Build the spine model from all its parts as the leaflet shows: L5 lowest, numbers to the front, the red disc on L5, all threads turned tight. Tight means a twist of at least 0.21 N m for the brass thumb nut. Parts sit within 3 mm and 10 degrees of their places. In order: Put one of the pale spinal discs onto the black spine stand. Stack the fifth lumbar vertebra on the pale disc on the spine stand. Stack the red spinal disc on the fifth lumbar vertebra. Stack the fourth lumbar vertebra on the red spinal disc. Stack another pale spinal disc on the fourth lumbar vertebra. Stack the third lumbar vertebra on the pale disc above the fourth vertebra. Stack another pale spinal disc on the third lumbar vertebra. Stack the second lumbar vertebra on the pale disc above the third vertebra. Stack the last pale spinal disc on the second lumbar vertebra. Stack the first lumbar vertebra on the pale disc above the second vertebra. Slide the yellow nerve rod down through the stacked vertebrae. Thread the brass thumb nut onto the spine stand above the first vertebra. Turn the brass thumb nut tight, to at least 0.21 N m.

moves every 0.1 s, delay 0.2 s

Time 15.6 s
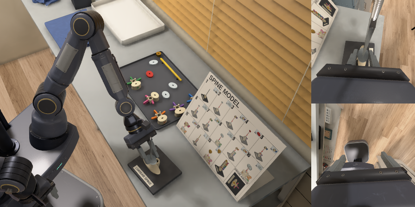C549 R412737352500600500446500416110e335661356 L493776417542574447422500438034e438673491

L499510500500500499516
L499505500
hold
hold
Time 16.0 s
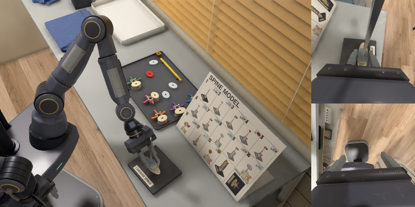C549 R412737352500600500446500416110e335661356 L493782417543573447422501438034e446680495

hold
hold
hold
hold
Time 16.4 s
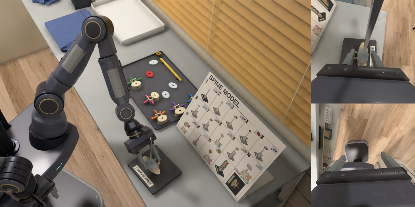C549 R412737352500600500446500416110e335661356 L493782417543573447422501438050e446680495

L497496503
L494491506
L489483511
L486477516
L484473520
L483474521499501500513
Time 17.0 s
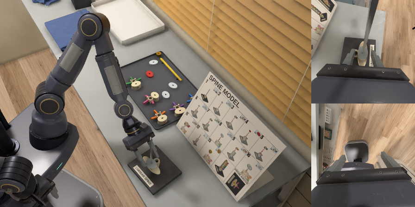C549 R412737352500600500446500416110e335661356 L490777421543573447422501438050e437674497

L483480519
L487488516500501501500
L489491513501502501500
L489491512500502500500e477492499
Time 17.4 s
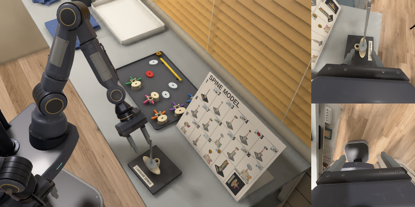C549 R411737352500600500446500416110e335661356 L484768428542573446421500438050e424669501

L488491513500502500500e476491495
L491492515500502500500e478489488
L493496518501502501500e481483467
L496496518500502500500e484480447
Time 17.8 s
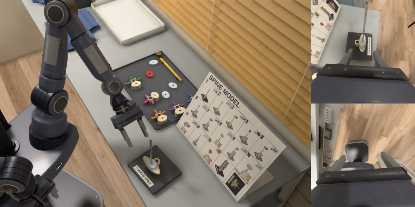C549 R412737352500600500446500416110e335661356 L479764434540574445419500441063e412664499

L498494517500502499500e489486452
L499493518500502499500e492493471
L505495528500503500500e500500501
R499499501 L514498539500504500500e508508531
